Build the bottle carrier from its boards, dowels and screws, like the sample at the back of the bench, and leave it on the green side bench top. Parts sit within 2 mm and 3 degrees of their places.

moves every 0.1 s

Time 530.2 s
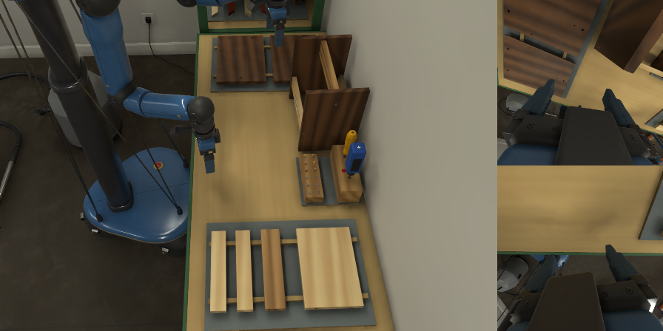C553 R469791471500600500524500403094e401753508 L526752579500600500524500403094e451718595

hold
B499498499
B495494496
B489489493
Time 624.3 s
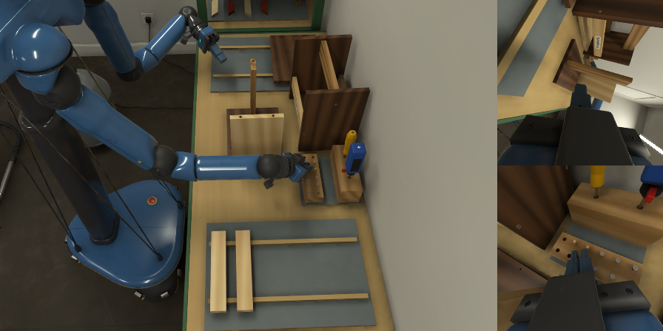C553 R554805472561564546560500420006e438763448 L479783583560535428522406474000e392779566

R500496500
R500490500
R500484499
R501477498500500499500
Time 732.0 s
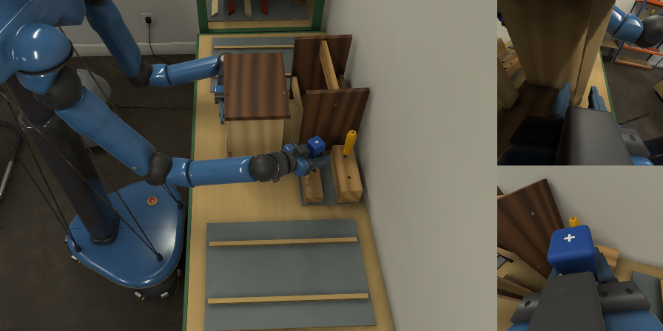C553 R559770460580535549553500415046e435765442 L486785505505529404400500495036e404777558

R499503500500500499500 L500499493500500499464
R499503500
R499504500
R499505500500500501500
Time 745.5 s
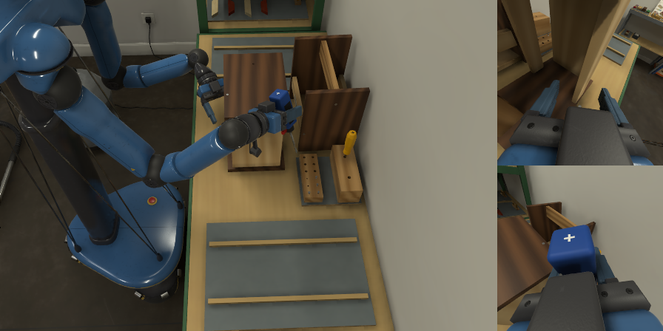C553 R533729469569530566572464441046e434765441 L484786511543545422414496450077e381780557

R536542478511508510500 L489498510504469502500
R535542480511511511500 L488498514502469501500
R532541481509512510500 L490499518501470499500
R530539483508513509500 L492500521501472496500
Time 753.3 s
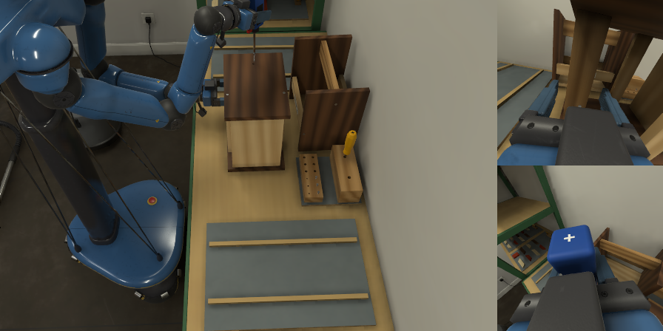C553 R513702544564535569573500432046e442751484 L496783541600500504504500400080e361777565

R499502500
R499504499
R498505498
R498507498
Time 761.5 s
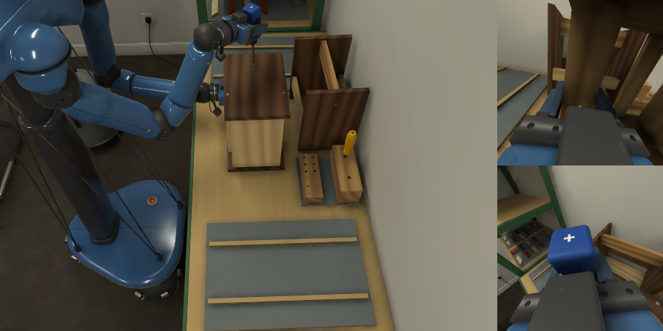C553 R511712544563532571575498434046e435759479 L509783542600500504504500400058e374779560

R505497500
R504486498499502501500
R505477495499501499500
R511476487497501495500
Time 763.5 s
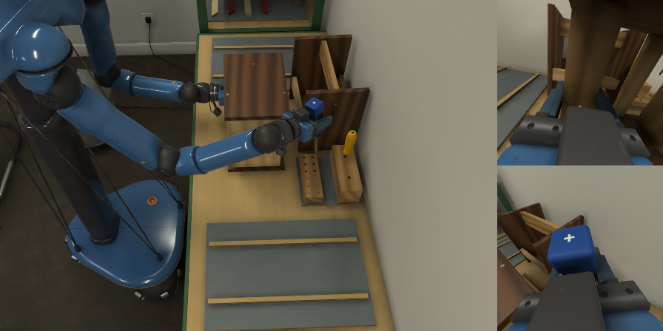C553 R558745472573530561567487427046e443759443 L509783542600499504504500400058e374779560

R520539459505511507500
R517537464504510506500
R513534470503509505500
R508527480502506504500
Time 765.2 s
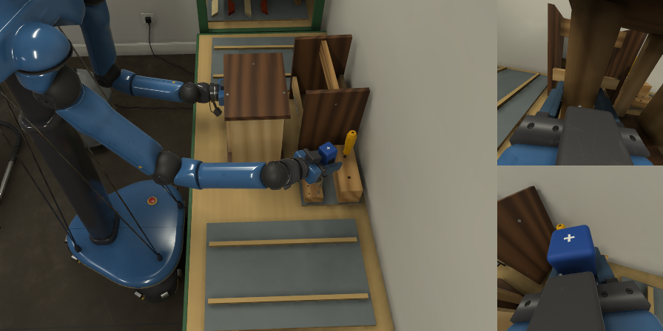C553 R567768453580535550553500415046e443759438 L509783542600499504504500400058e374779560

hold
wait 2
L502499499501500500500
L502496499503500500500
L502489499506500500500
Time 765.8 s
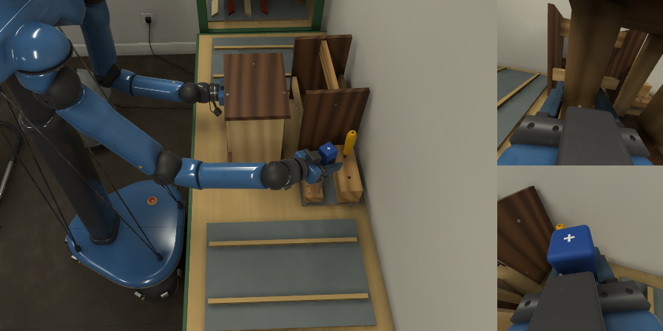C553 R567768453580535550553500415046e443759438 L509783542600500504504500400058e374779560

L501481499510499500500
L500473500514499500500
L498468503517499500500
L498465504519499499500
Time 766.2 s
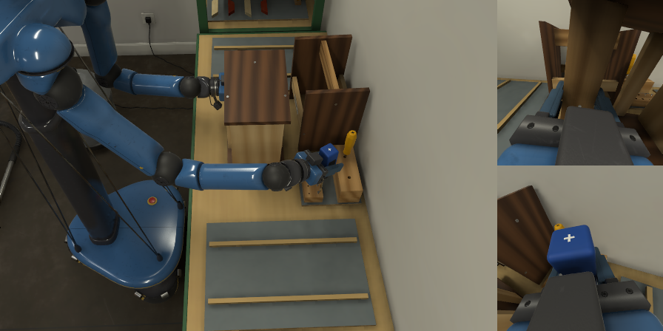C553 R568768452580535550553500415046e443759438 L510774540600501503503515401058e374779560

L499464504520499499500
L500464503521498499500
L501465503522498498500
L501468503522498498500
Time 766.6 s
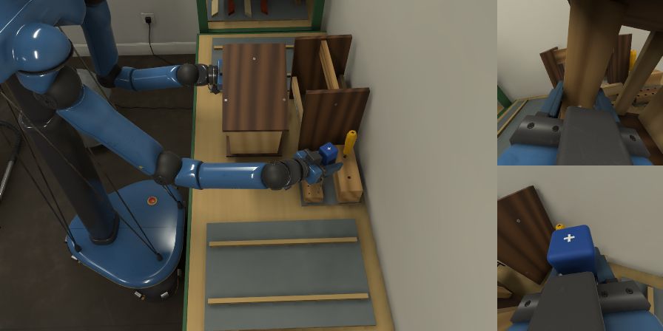C553 R567768453580535550553500415046e443759438 L510761540600502503502540408058e376779559

L500471504522498498500
L500475505521498498500
L500479504521499498500
L500483504520499498500
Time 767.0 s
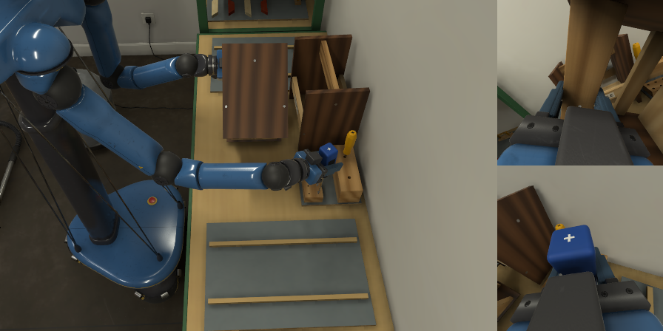C553 R567768453580535550553500415046e443759438 L510752541600501503501562421058e379780558

L500485503521499499500
L500488504521499499500
L500491504519499499500
L499493507517499499500
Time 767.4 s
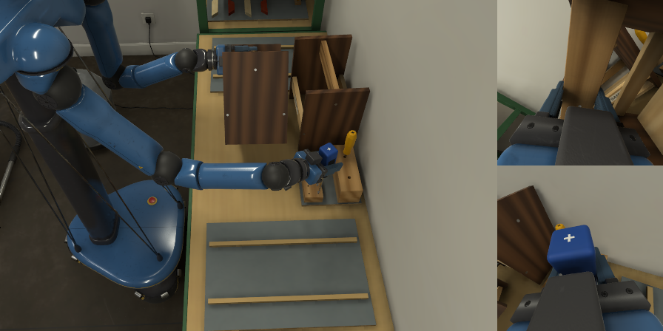C553 R567768453580535550553500415046e443759438 L510746541600500503501585448058e381780558

L499492510515499500500
L499488514513500500500
L498484517513500498500
L496482520513499496500
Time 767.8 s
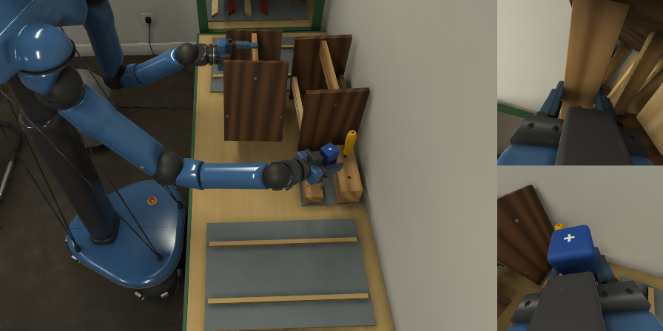C553 R568769453579535550553500415046e443759438 L510745547600503502498597474058e381780558

L495481523514498497500
L495485522515499499500
L496490521515499498500
L498495519515499497500
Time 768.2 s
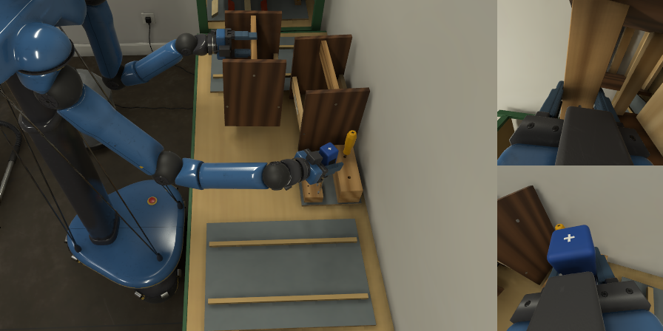C553 R568768453580535550553500415046e443759438 L510742556600501503499600500058e380780557

L497497515516499499500
L497497507517499499500
L497499500518499499500
L497499489518500499500
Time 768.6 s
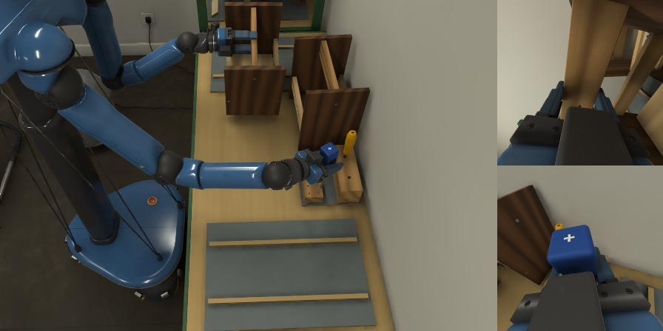C553 R568768453579535550553500415046e443759438 L510744560600501504498597525058e380780557

L497500480518500499500
L498499470519501499500
L499499463520502499500
L499499458521502499500
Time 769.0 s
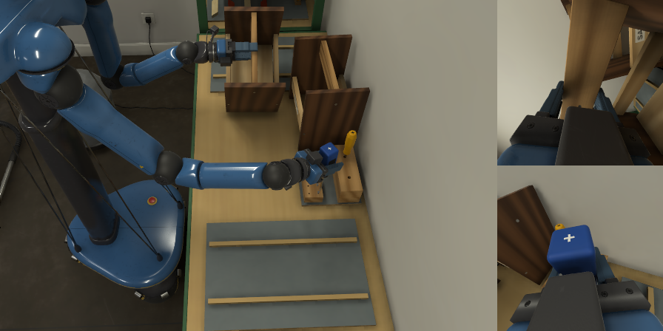C553 R568768453580535550553500415046e443759438 L510746549600501505497587548058e380780558

L500503455522502499500
L501507454522502500500
L502511454522502500500
L502515456522502501500
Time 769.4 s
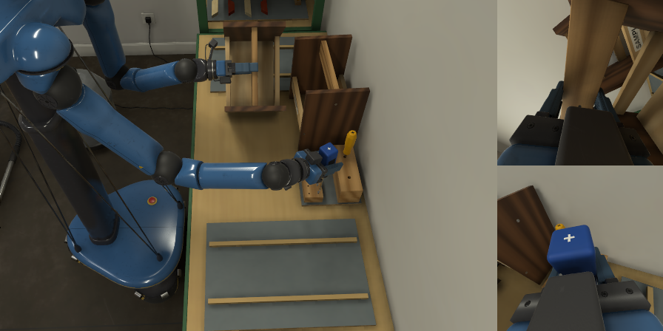C553 R567768453580535550553500415046e443759438 L510748530600500505496571570058e384780557

L502519457522503501500
L503523459522503501500
L503527461522502501500
R499498500 L502529463521501502500
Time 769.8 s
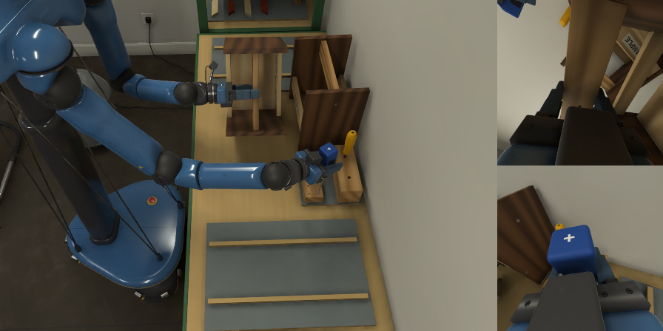C553 R567768453580535550553500415046e443759438 L511756513600499504497551586058e389779553

L502531466520501502500
L502532470519501502500
L501532473518501502500
L501531478517501502500
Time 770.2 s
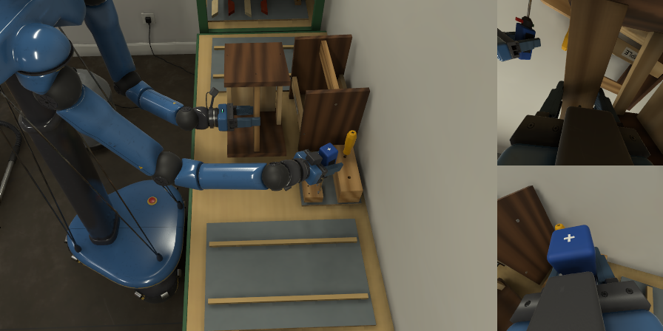C553 R567768452580535550553500415046e443759438 L512768498600499504496526597058e394779547

L501529482515501502500
L500525487512501502500
L500521491510501502500
L500516495508501502500
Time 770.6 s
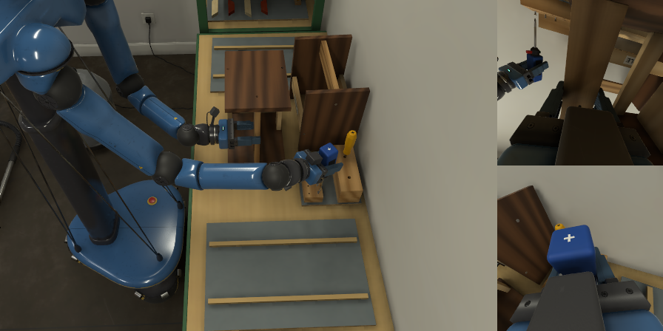C553 R568768453580535550553500415046e443759438 L512779489600499504496507600058e397778543

L500512497506501501500
L501508500
L501508502501500502514
hold
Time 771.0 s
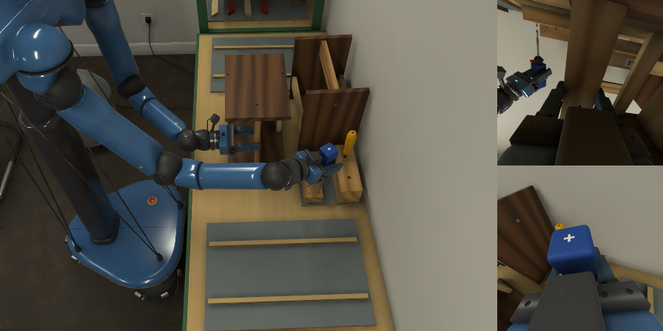C553 R567768453580535550553500415046e443759438 L512783486600499504496500600058e398777542

L500504504500500501500
hold
hold
hold
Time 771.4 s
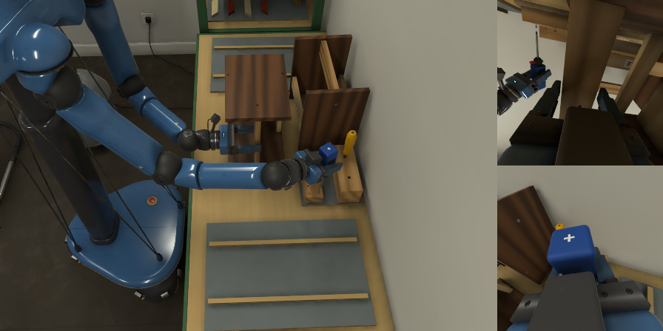C553 R567768453580535550553500415046e443759438 L512784487600500504496500600072e398777542

hold
hold
hold
hold
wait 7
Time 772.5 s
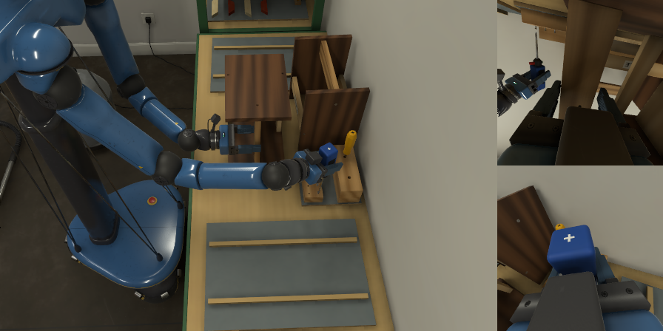C553 R567768453580535550553500415046e443759438 L512784487600500504496500600072e398777542

R499499500 L496499500
R499500500 L491499499500501500500
R499501501 L484498498500503500500
R498502501 L479497498500503500500
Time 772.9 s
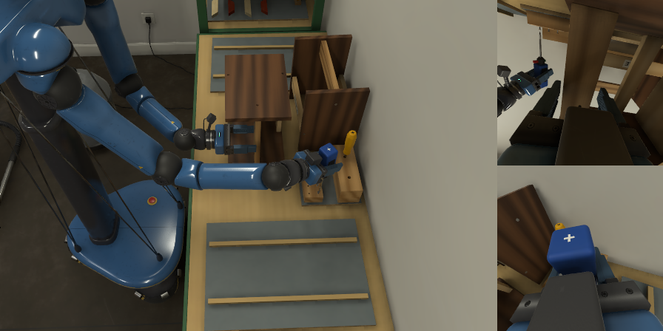C553 R567769453580535550553500415046e443759438 L507784487600501501499500600072e396778544

R498503501 L477498503
R499502500 L478500510500498499500
R499502500 L482503519500493499500
R499502500 L489505528500489500494
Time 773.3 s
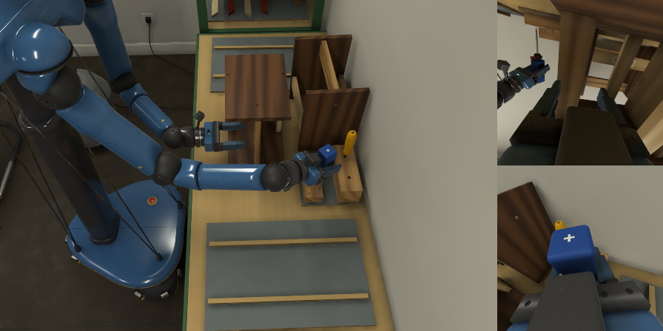C553 R567770453580534550553500415046e442759439 L499785493600500507493500600072e390779550

R499503500 L497506532500484500500
R500504500 L503506533500479500500
R500504500 L512505530500477500500
L519504527500477500500
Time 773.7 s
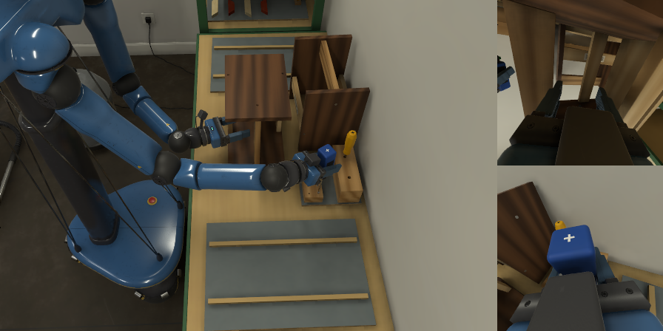C553 R567771453580534550553499415046e442759439 L502787507593500537463500593066e393778546

L525503524500481500500
L528502521500487500500
R500501501 L529501520
R500498501 L529499520500498501500
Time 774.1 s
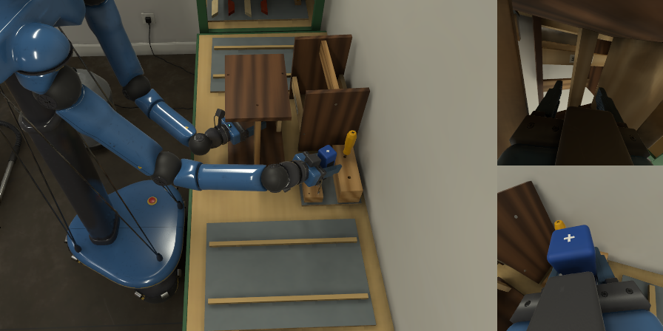C553 R567771453580535550553500415046e442759439 L514788516586500552448500586066e404775538

R500492501 L530499519
R500484500 L530500518
R499475501 L527500516500501500500
R498469503499499499500 L524499515500502500500
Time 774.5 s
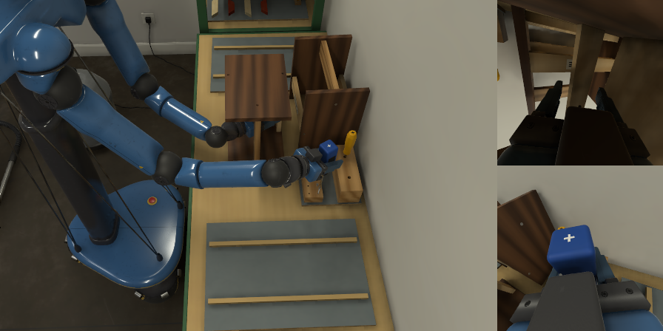C553 R567764453579535550553500415046e443759439 L527788523586500551449499586066e411773538

R496465512498497498500 L520499512500503500500
R493463521498495497500 L515499510500503500500
R489462532497492495500 L510499507
R486461539495490494500 L506499504
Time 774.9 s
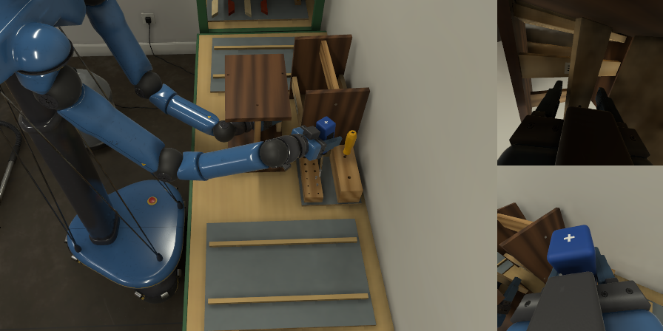C553 R564748464577533555560493421046e444758441 L533788527587500549451499587066e414772539

R482460542495489494500
R480460542495488494500 L500499500500501500500
R477459541494487494500 L499499500
R475458540493487495500
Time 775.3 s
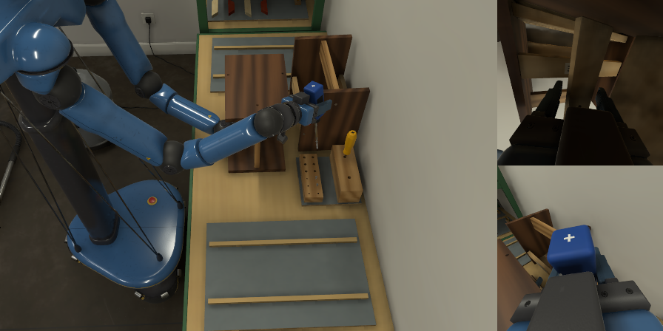C553 R555731482569532566572480434046e447756446 L534788528588500548452499588066e414772539

R474458538493487497500
R474457537493486499500
R474458537495485501500
R476459538496485503500
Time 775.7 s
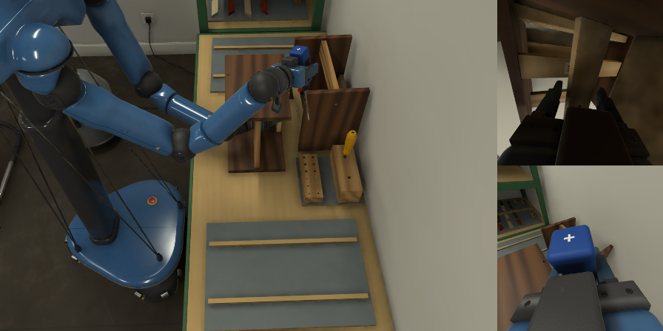C553 R544713499554538575584475452046e454749451 L534788528588500548452499588066e414772539

R478462543499485506500
R481466548502486509500
R483473552505487510500
R485479552507489510500
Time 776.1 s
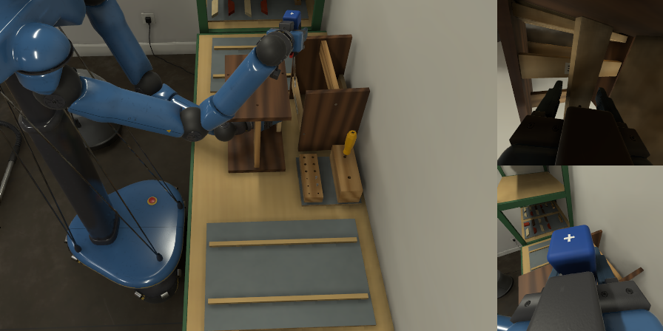C553 R537701517535540585594486468046e463736460 L534788528588500548452499588066e414772539

R488489545507492509500
R491497535506494507500
R494504522505496505500
R496508510
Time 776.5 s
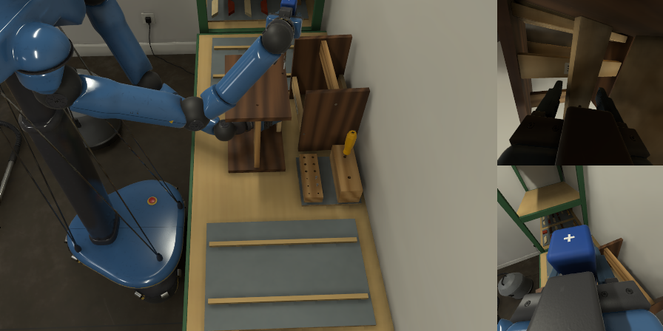C553 R533700534521535591597500478046e463733467 L534788528588500548452499588066e414772539

R498508503
R499505500
R499503500500500500500
hold
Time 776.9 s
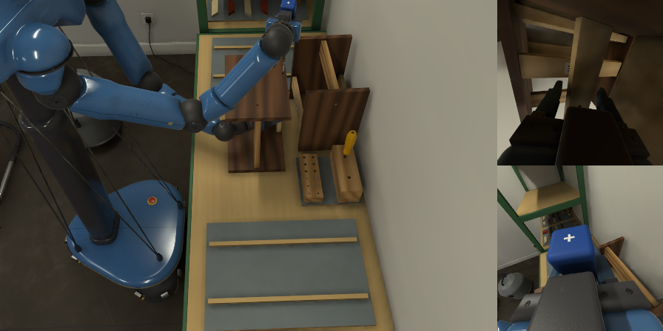C553 R532702534521535591597500478046e462735467 L534788528588500548452499588066e414772539

hold
hold
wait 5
R498498500
hold
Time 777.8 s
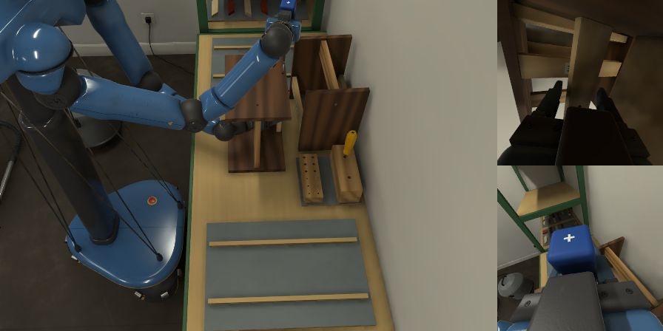C553 R532702535521535591597500478046e462735467 L534788528588500548452499588066e414772539

R499498500
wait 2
R499500499
R499501499 L500500500499500499500
R499503499
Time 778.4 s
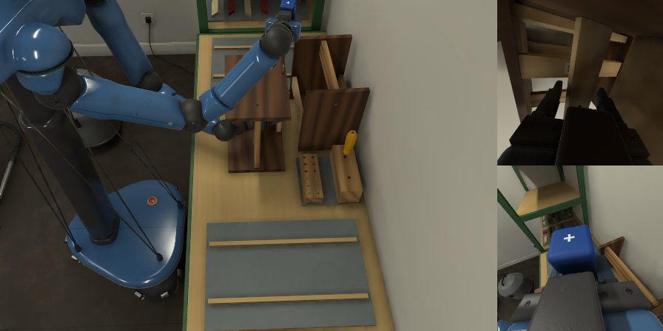C553 R532702534521535591597500478046e462735467 L534788528588500548452500588066e414772539

R499505499
R500506499
R500507499
R499508500
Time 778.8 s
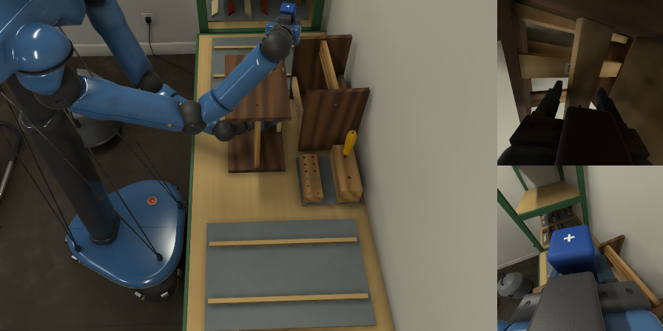C553 R532705534521535591597500478046e461737467 L534788528588500548452501588066e415772539

R499509500 L499499500500500500460
R499508500 L499499500500500500460
R499508500 L499499500500500500460
R499506500
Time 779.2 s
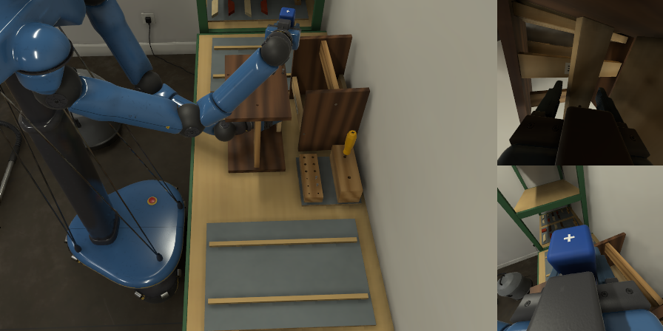C553 R532709534521535591597499478046e460739466 L534788528588500548452501588062e414772539

R499508500 L500500500500500500460
R500509500 L501501500500500500460
L501501500500499500490
R502510500 L501501500500499500490
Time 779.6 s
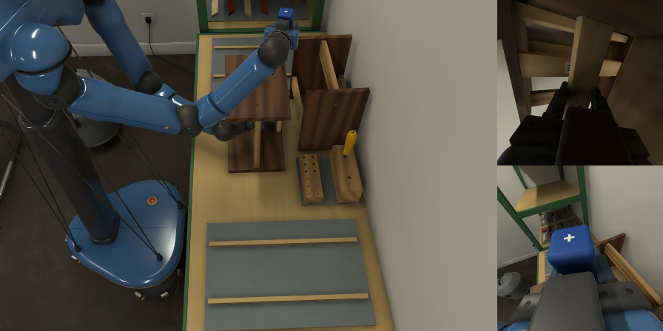C553 R531709534522534591597498478046e459740466 L533788528588500548452501588045e415772539

L501501500500500500490
R502510500
R502511501
hold
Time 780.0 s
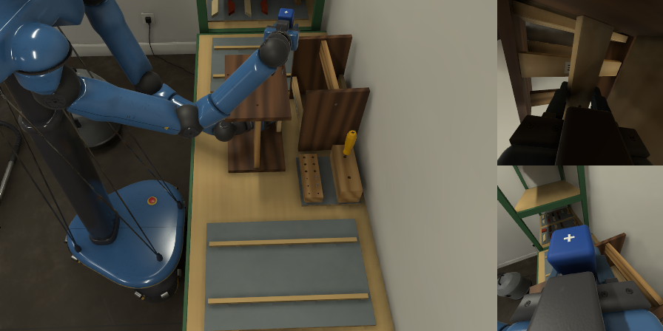C553 R531709534521534592598498478046e459740466 L533788528588500548452501588045e415772539

hold
hold
hold
hold
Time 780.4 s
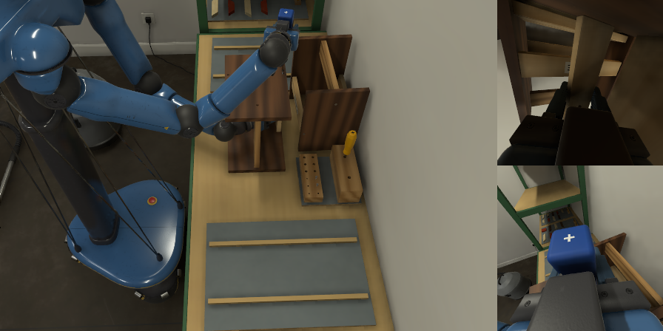C553 R532709534521534592598498478046e459740466 L533788528588499548452501588045e415772539

hold
hold
R502508500
hold
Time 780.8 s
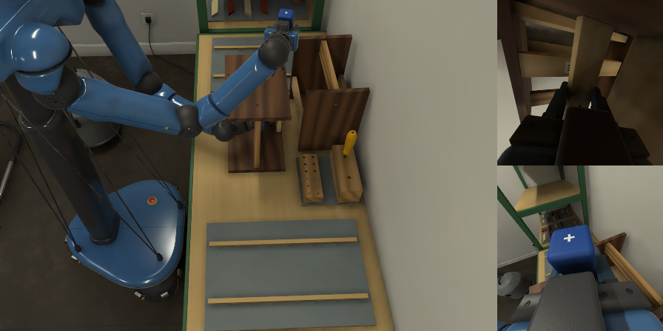C553 R532710534521534592598498478046e459740466 L533788528588499548452501588045e415772539

R502508500
R502510500
R502512500
R502514500
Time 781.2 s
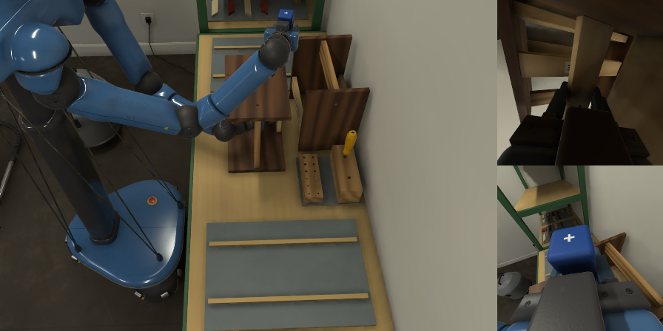C553 R531710534521534592598498478046e459740466 L533788528588499548452501588045e415772539

R502516501
R503517501
hold
R504518501 L501501500500499500500
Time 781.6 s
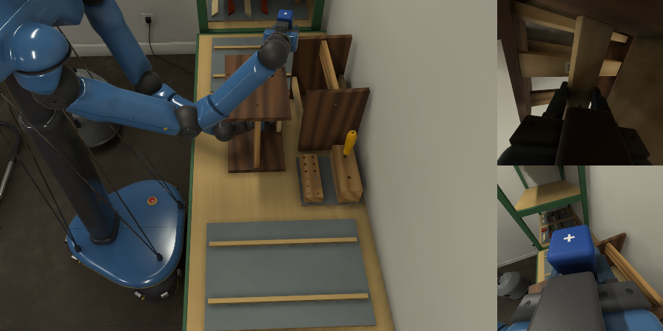C553 R531710534521534592598497478046e459741466 L533788528588499548452501588045e415772539

hold
hold
R504518501
hold
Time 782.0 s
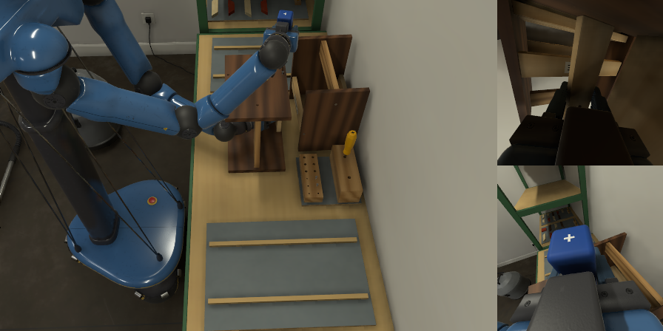C553 R531710534521534592598497478046e459741466 L533788528587499548452501587045e415772539

hold
R504518501
hold
hold
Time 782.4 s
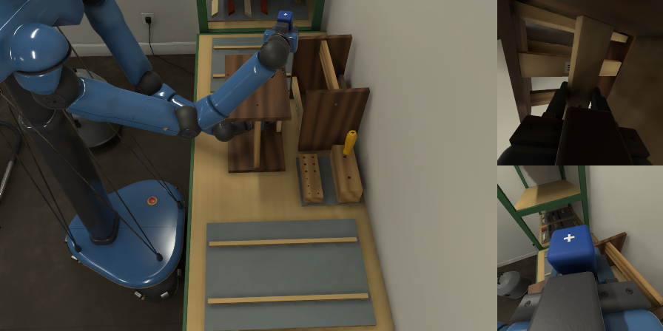C553 R531711534521534592598497479046e458741466 L533788528587499548452501587045e415772539

R504518501
R504518501499501503500
hold
R504518501 L501501500500498500500
